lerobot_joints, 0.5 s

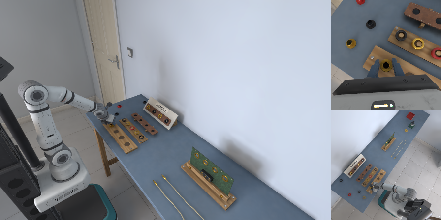R joints -10 -4 139 36 21 125, 441 119 38, 40 29 -87, 56 -83 -2, 36. Torso joints 318. Base. Camera 80 -942 883, 53 64 -56, 78 -63 2
{"j1.pos": -10.4, "j2.pos": -3.9, "j3.pos": 139.3, "j4.pos": 36.1, "j5.pos": 21.3, "j6.pos": 125.3, "grip.pos": 33, "t1.pos": 317.6, "forward.pos": 0.0, "left.pos": 0.0, "turn_left.pos": 0.0}

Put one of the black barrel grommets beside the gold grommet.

{"j1.pos": -18.4, "j2.pos": 2.8, "j3.pos": 127.5, "j4.pos": 26.8, "j5.pos": 24.6, "j6.pos": 135.8, "grip.pos": 33, "t1.pos": 317.7, "forward.pos": -0.2, "left.pos": 0.0, "turn_left.pos": 0.0}
